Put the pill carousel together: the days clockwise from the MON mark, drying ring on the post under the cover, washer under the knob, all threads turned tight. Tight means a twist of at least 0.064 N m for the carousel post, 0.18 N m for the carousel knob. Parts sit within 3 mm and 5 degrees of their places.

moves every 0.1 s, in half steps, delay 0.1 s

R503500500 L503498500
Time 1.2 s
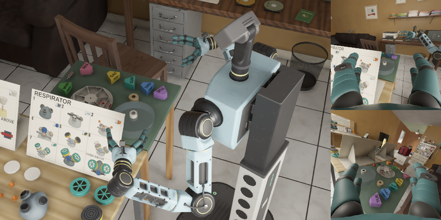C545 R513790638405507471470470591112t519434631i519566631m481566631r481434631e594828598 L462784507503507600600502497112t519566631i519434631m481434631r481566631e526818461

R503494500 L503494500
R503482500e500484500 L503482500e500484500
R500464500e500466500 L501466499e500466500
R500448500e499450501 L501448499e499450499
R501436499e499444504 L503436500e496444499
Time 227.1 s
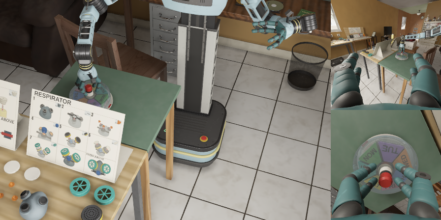C545 R409832622499600500419499442038t519473631i519527631m481527631r481473631e415763697 L599758623406507467467502594112t519566631i519434631m481434631r481566631e620792700

R511498522501346498500
R507498525500346500500
R501498526500346500500
R497500526500346500500
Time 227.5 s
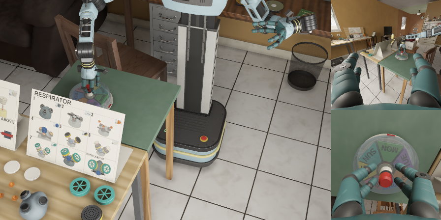C545 R411832625500600500492500400038t519473631i519527631m481527631r481473631e413761700 L599758623406507467467502594112t519566631i519434631m481434631r481566631e620793700

R492500526500346500500
R487498523500346500500
R483498518500344500500
R480498514502344501500e493482505
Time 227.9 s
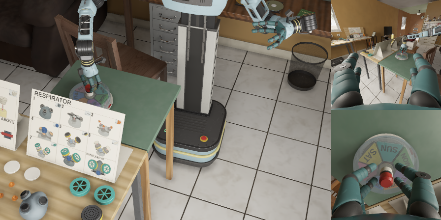C545 R410832629500600499563499422038t519473631i519527631m481527631r481473631e411759703 L599758623406507467467502594112t519566631i519434631m481434631r481566631e620793700

R479500509502344501500
R476498505502346501500
R475498500500346500500
R476498493500346500500
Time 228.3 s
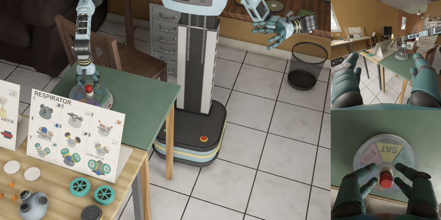C545 R406832630500600500600500509038t519473631i519527631m481527631r481473631e410756704 L599758623406507467467502594112t519566631i519434631m481434631r481566631e620793700

R481498489499346502500
R483500486499346502500
R489498487499378502500
R493498492500426500500
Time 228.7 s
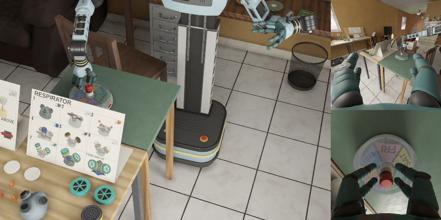C545 R402832628500600500559500581038t519473631i519527631m481527631r481473631e411756702 L599758623406507467467502594112t519566631i519434631m481434631r481566631e620793700

hold
hold
hold
hold
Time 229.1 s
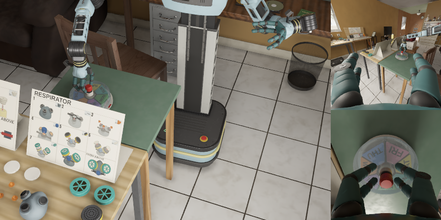C545 R402832627500600500539499592038t519473631i519527631m481527631r481473631e411756700 L599758623406507467467502594112t519566631i519434631m481434631r481566631e620793700

Rt500509500i500492500m500492500r500508500
R502500504497508501500t500512500i500488500m500488500r500512500
R506498510497548501500t500512500i500488500m500488500r500512500
R510498515499594502500t500500499i500499499m500498499r500502499
R515500518500632500500t500500498i500497498m500493497r500507497e496496516
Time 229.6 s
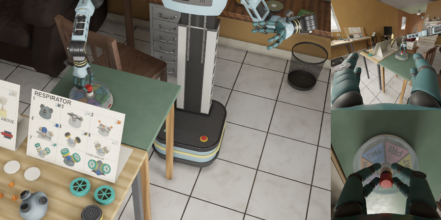C545 R402832628500600500545500589017t519484631i519518631m481522632r481479632e411756701 L599758623406507467467502594112t519566631i519434631m481434631r481566631e620793700

R521502516501648498500t500503497i500492495m500487494r500513494e496496511
R524500514499652497500t500506497i500489495m500484494r500515494
R526500508501654498500
R527498501500654500500i500496499
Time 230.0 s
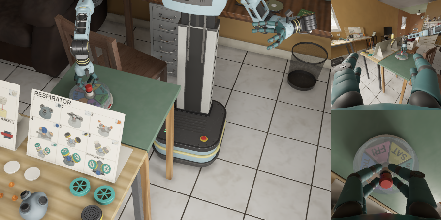C545 R405832630500600500594500533008t519487628i519511627m481522631r481479631e410756704 L599758623406507467467502594112t519566631i519434631m481434631r481566631e620793700

R527498497500654500500i500499500
R524498490498654499500
R522498485498654499500
R518498480499654497500
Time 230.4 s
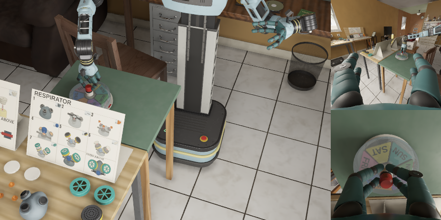C545 R409832630499600500587500450002t519489627i519507626m481521631r481479631e411757704 L599758623406507467467502594112t519566631i519434631m481434631r481566631e620793700

R513498477501654498500
R507498476498656499500e511512476
R502498476500654500500e511510476
R496500475499654502500e512510479
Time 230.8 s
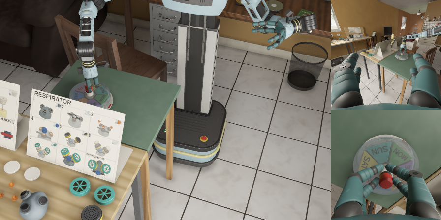C545 R411832627500600500518500402002t519489627i519507626m481521631r481479631e412760701 L599758623406507467467502594112t519566631i519434631m481434631r481566631e620793700

R492498477500654500500e512512479
R486498480497654501500
R482498483497654501500
R479500488499654502500
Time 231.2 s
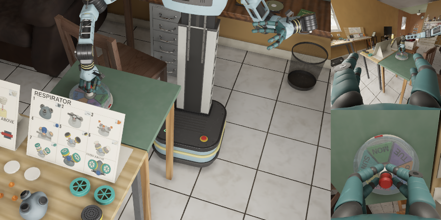C545 R410832622500600500437500422002t519489627i519507626m481520630r481479631e414762697 L599758623406507467467502594112t519566631i519434631m481434631r481566631e620793700

R476498493500654500500
R475498500500654500500
R475498504500654500500e503504499
R476500510499654502500
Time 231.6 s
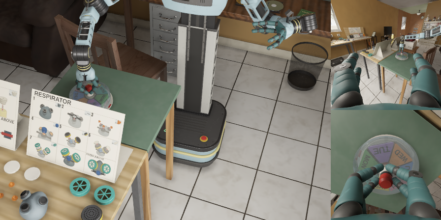C545 R406832621500600500400500498002t519489627i519507626m481521630r481479631e416764695 L599758623406507467467502594112t519566631i519434631m481434631r481566631e620793700

R478498515499654502500
R482498520499654502500
R487498523500646500500
R493500517500606500500
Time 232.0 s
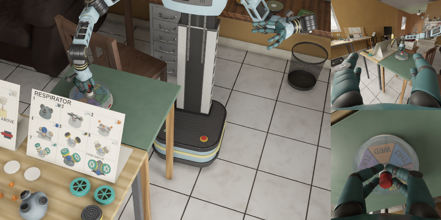C545 R403833622500600500433500574002t519489627i519507626m481521630r481479631e416765697 L599758623406507467467502594112t519566631i519434631m481434631r481566631e620793700

R499498511500560500500
R500498504
hold
hold
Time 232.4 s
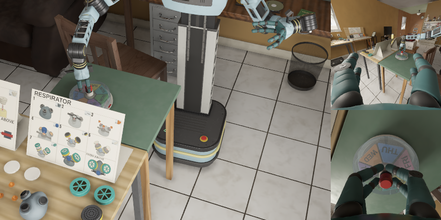C545 R402833624500600500474500597002t519489627i519507626m481521630r481479631e416766699 L599758624406507467467502594112t519566631i519434631m481434631r481566631e620793700

hold
R501498503500504500500
R502498501500498500500t500498501i500503501m500489496r500512496
R505498496500460500500t500492503i500511504m500497499r500504499
R509498489500410500500t500486503i500518504m500504500r500496500
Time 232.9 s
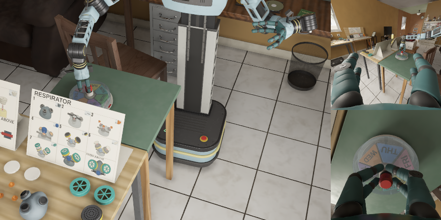C545 R402833625500600500475500597003t519488628i519508626m481521630r481479631e416766699 L599758623406507467467502594112t519566631i519434631m481434631r481566631e620793700

R513498485500370500500t500487502i500517503m500506500r500494500e501488482
R518498485500352500500t500492501i500511502m500506501r500494501e499486481
R520498488500348500500r500497500
R523498492500348500500m500501500r500499500
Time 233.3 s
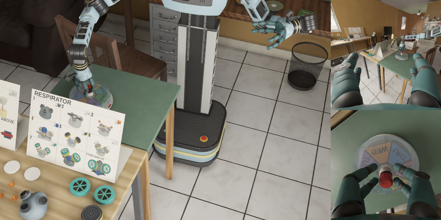C545 R403833622500600500426500567035t519474631i519525630m481526631r481474631e416765697 L599758623406507467467502594112t519566631i519434631m481434631r481566631e620792700

R523498497500346500500
R524498502500346500500
R524500507500346500500
R523498513500346500500
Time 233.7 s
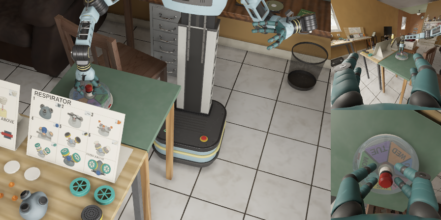C545 R407832621500600500401500487037t519473631i519527631m481527631r481473631e416764696 L599758623406507467467502594112t519566631i519434631m481434631r481566631e620792700

R521498516500346500500
R516498521500346500500e486482517
R510500524500348500500
R506500526501348498500
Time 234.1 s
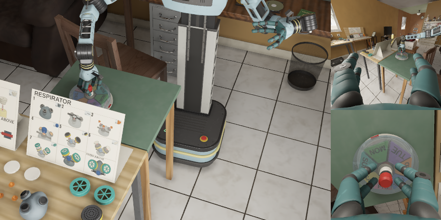C545 R410832623499600500446499416038t519473631i519527631m481527631r481473631e414762698 L599758623406507467467502594112t519566631i519434631m481434631r481566631e620792700

R501500526501348498500
R497500526503346499500
R492498523502346501500
R487498523500346500500
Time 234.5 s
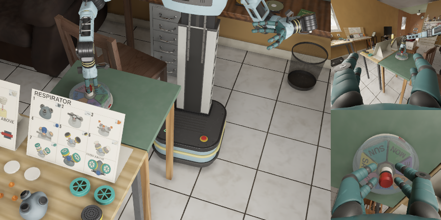C545 R411833627500600499528500404038t519473631i519527631m481527631r481473631e412760702 L599758623406507467467502594112t519566631i519434631m481434631r481566631e620793700

R483498518500346500500
R478500515500346500500
R477498508500346500500e496486500
R477498503500346500500e496486495
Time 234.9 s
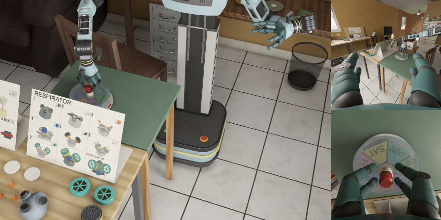C545 R408832630500600499591500459038t519473631i519527631m481527631r481473631e411758704 L599758623406507467467502594112t519566631i519434631m481434631r481566631e620793700

R478498499499346502500
R480500495499354502500
R484498496499394502500
hold
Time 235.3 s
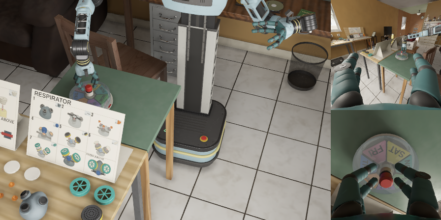C545 R404832630501600500591500542038t519473631i519527631m481527631r481473631e410756703 L599758623406507467467502594112t519566631i519434631m481434631r481566631e620793700

hold
R500498500499494502500
hold
hold
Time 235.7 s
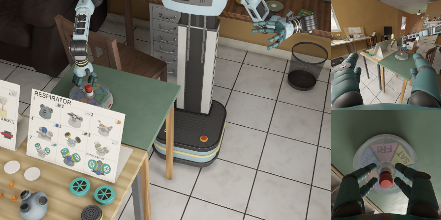C545 R403832629500600500577500564038t519473631i519527631m481527631r481473631e410756703 L599758623406507467467502594112t519566631i519434631m481434631r481566631e620793700

hold
Rt500512500i500488500m500489500r500512500
R501498503500508500500
R506498506500546500500t500511500i500488500m500488500r500512500
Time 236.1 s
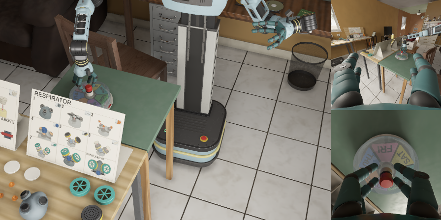C545 R403832629500600499577501564026t519479631i519522631m481523631r481478631e410756703 L599758623406507467467502594112t519566631i519434631m481434631r481566631e620793700

R513498510501590498500i500494500m500501500r500500499
R519500511501626498500t500502499i500496499m500493498r500507498
R523500508501642498500t500506497i500489495m500483494r500516494
R524500502500646500500t500512494i500480490m500473489r500526489
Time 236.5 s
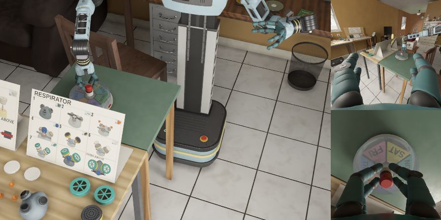C545 R405832630500600500598500521010t519487630i519513631m481523632r481479632e410756704 L599758623406507467467502594112t519566631i519434631m481434631r481566631e620793700

R525500496500648500500t500515492i500477486m500468484r500532484e503506495
R524500490500648500500i500484489m500468484e505506491
R521498487500648500500t500504498i500493496m500476490r500523490
R517498482500648500500t500497501i500503501m500486496r500514495
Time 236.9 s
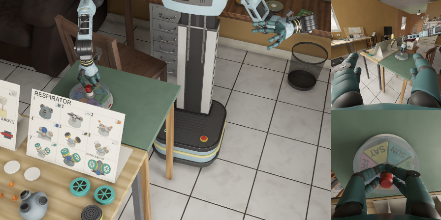C545 R409833630499600500582500442000t519493627i519504626m481521631r481480631e411757704 L599758624406507467467502594112t519566631i519434631m481434631r481566631e620793700

R514498480498648499500t500492502i500510503m500494498r500506498
R508498477498648499500t500493502
R504500477498648499500t500499501i500502501m500489497r500512497
R498500476500648500500t500509496i500487494m500478491r500524490
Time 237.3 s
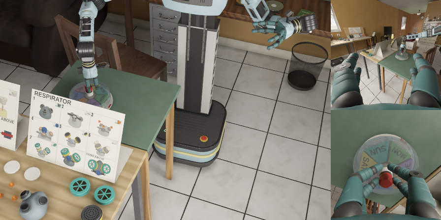C545 R411832626500600500513500401010t519486629i519512629m481521631r481478631e412760701 L599758623406507467467502594112t519566631i519434631m481434631r481566631e620793700

R494500478500646500500t500516492i500477487m500468485r500534484e512510479
R488498480499646502500t500513494i500481489m500469485
R485498482497646501500t500507497i500490494m500473488r500530487
R482498487497648501500t500500501i500499500m500483494r500521493
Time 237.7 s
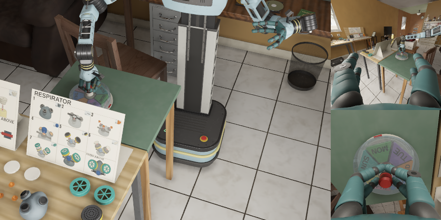C545 R410833622500600501436501423000t519493627i519504625m481520631r481478631e414762697 L599758623406507467467502594112t519566631i519434631m481434631r481566631e620792700

R480498491497640501500t500493503i500508503m500493498r500510497
R484500496499602502500t500492503i500511504m500496499r500508498
R491500500499558502500t500497501i500504502m500490497r500513496
R496500502t500508496i500489495m500478491r500524491
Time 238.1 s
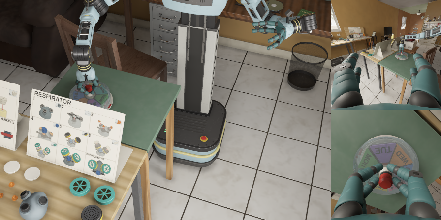C545 R407833621500600500401500484009t519486630i519511628m481521631r481478632e416764696 L599758623406507467467502594112t519566631i519434631m481434631r481566631e620792700

R498498503500506500500t500516492i500477487m500469485r500534484
Ri500481489r500533484
Rt500507497i500490494m500473488r500529487
Rt500500501i500499500m500482494r500520493
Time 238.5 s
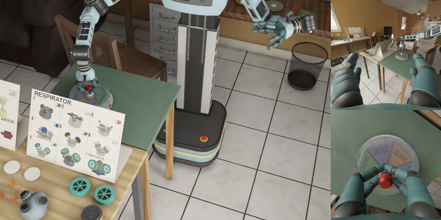C545 R407833621500600500401500489000t519493627i519503625m481520631r481479631e416764696 L599758623406507467467502594112t519566631i519434631m481434631r481566631e620792700

Rt500495502i500507503m500490497r500512496
Rt500493502i500509503m500492498r500510497
Rt500488503i500515504m500498499r500503499
R501500503t500486503i500518504m500504500r500497500
Rt500488502i500515503m500505500r500496500
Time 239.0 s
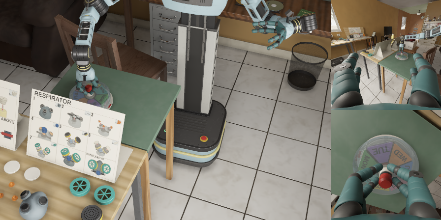C545 R407833621500600500401500489007t519487629i519510628m481521631r481478632e416764696 L599758623406507467467502594112t519566631i519434631m481434631r481566631e620792700

Ri500509501m500505500r500497499
Rm500503500
Rt500500499m500501500
hold
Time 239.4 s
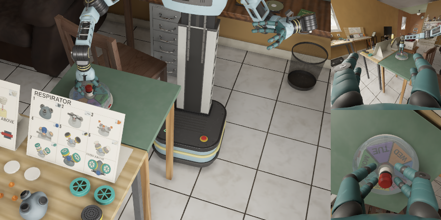C545 R407833621500600500401500489037t519473631i519527631m481526631r481474631e416764696 L599758623406507467467502594112t519566631i519434631m481434631r481566631e620792700

R501496507t500501500i500499500
R499496518
R499494527
R498496531
R500496525
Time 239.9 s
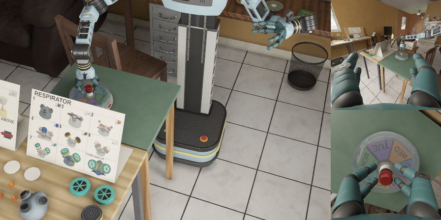C545 R407832623500600500401500489036t519474631i519526631m481526631r481474631e415764698 L599758623406507467467502594112t519566631i519434631m481434631r481566631e620792700

hold
R501498507
hold
hold
hold
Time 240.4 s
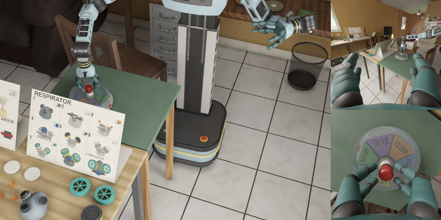C545 R406832626500600500401500489036t519474631i519526631m481526631r481474631e414763701 L599758623406507467467502594112t519566631i519434631m481434631r481566631e620792700

Rt500509500i500492500m500491500r500508500
Rt500512500i500488500m500488500r500511500
R500498500t500513500i500488500m500487500r500511500
Rt500506500i500495500m500494500r500510500
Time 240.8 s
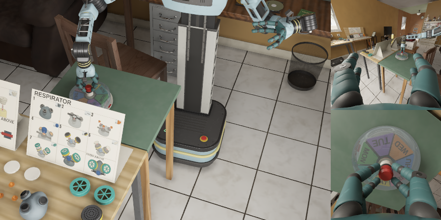C545 R406832626500600500401500489019t519483631i519518631m481518631r481481631e414763701 L599758623406507467467502594112t519566631i519434631m481434631r481566631e620792700

Rt500504500i500495500m500495500r500504500
Rt500500499i500496500m500499500r500504500
Rt500509496i500487495m500486494r500511495
Rt500516493i500478489m500476488r500522489
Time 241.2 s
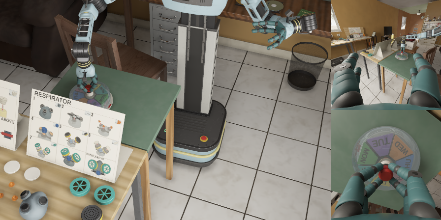C545 R406832626500600500401500489009t519487631i519512631m481514632r481487631e414763700 L599758623406507467467502594112t519566631i519434631m481434631r481566631e620792700

Ri500480489
R501496503500504500500t500512495i500483491m500481491r500518491
R501498503500522500500t499509496i500486493m500484492r500516493
R502498501500544500500t499508497i500487494m500485493r500514494
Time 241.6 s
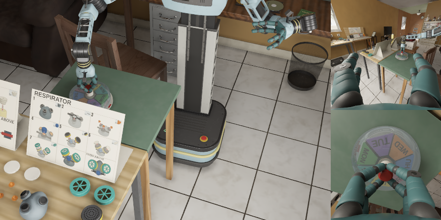C545 R406832626500600500400500490001t519492630i519509630m481510630r481489630e414763700 L599758623406507467467502594112t519566631i519434631m481434631r481566631e620792700

R502498501499560502500i500488494m500486493e500498500
R502498501499568502500i500487494m500485493
R501498503499570502500t499509496m500484493
R502498501500568500500t499508496m500485493
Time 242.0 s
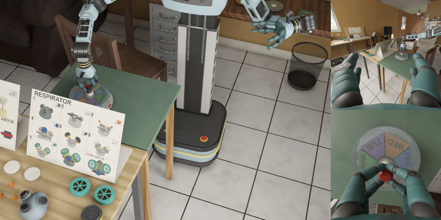C545 R406832626500600500402500522000t519492630i519508630m481510630r481490630e414763700 L599758624406507467467502594112t519566631i519434631m481434631r481566631e620792700

R502498501500548500500t499507497i500489495m500486494r500511495
R502498501500528500500i500490495m500487494r500510495
Ri500491496r500510496
Rt499506498m500488495r500509496
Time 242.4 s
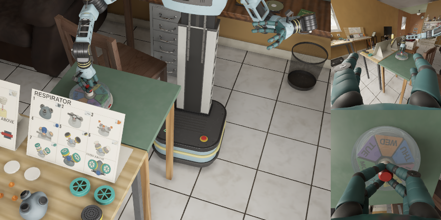C545 R406832626500600500411500545000t519492630i519508630m481511631r481490630e414764700 L599758623406507467467502594112t519566631i519434631m481434631r481566631e620792700

hold
hold
R501498503500522500500i500492496m500489495r500508497
R501498503500544500500t500505497i500493496r500507497
R502498501500562500500t500505498i500494497m500490496r500506498
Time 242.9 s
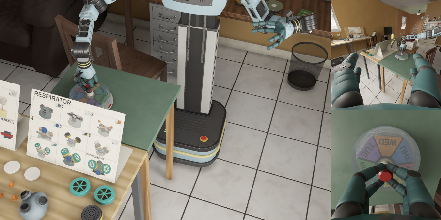C545 R406832626500600500414500551001t519491630i519508630m481511631r481490630e414764700 L599758623406507467467502594112t519566631i519434631m481434631r481566631e620792700

R502498501500568500500
R502498501500570500500t499507497i500491496m500486494r500509496
R502498501499572502500t499508497i500490496r500510496
R502498501499572502500t499507497r500509496
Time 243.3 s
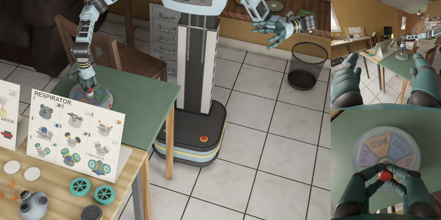C545 R406832626500600500438500578001t519491630i519508630m481511631r481490630e415765701 L599758623406507467467502594112t519566631i519434631m481434631r481566631e620792700

R502498501499568502500m500487494e500500500
R502498501500550500500i500492496m500488495
Rt499506497r500507496
Rt499505498i500493497r500507497
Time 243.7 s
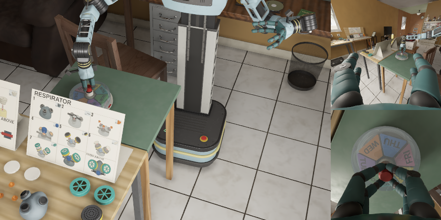C545 R406832626500600500467500595000t519491630i519508630m481511631r481491630e415766701 L599758623406507467467502594112t519566631i519434631m481434631r481566631e620792700

Rm500489495
Rt499507497i500492495m500487494r500508496
Ri500491495r500509496
hold
Rt500508496i500490495m500485493r500510495
R502496501i500489495r500511495
Rt499509496i500488494m500484492
Ri500487494m500483492r500513494
hold
Rm500483492
Rt499509496i500487493
hold
Rt499508497i500507499r500493499
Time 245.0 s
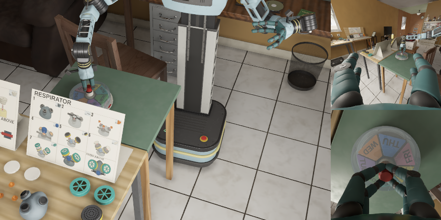C545 R406833626500600500470500595000t519492629i519507629m481511630r481492629e415766701 L599758623406507467467502594112t519566631i519434631m481434631r481566631e620792700

hold
hold
Ri500507498r500493498
Ri500507498r500494498
